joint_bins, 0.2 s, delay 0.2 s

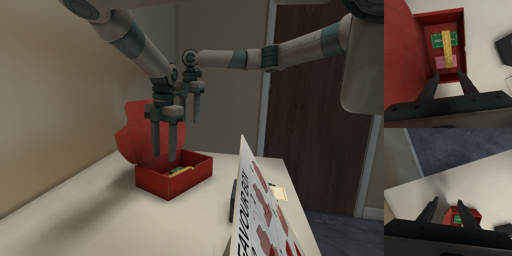R joints 77 29 -79 72 78 -91 -49, 731 -218 184, 0 0 -100, -100 -2 0, 61. L joints 93 18 -119 94 91 -62 -12, 605 62 121, 1 0 -100, -100 -6 -1, 57. Torso joints 814. Base. Camera 62 590 393, 61 -76 -23, -77 -63 2

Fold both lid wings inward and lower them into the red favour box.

128 128 128 128 128 128 128 122 135 141 129 126 134 121 118 120 128 128 128 128
